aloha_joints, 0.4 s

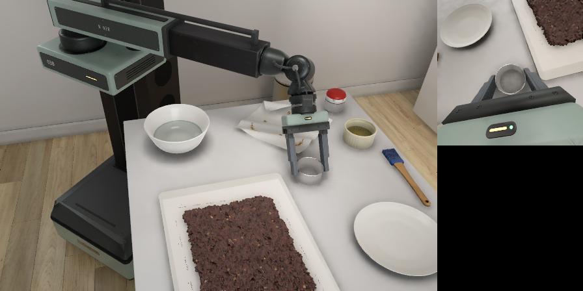R joints -93 258 -30 -67 56, 126 882 930, 44 41 -80, 68 -73 0, 71. Torso joints 634. Camera 885 1084 1633, -65 -41 -64, -53 85 0
[-1.619, 0.258, -0.527, -1.173, 0.976, 0.65, 0.634]

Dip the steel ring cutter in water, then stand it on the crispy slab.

[-1.620, 0.258, -0.527, -1.173, 0.976, 0.60, 0.651]
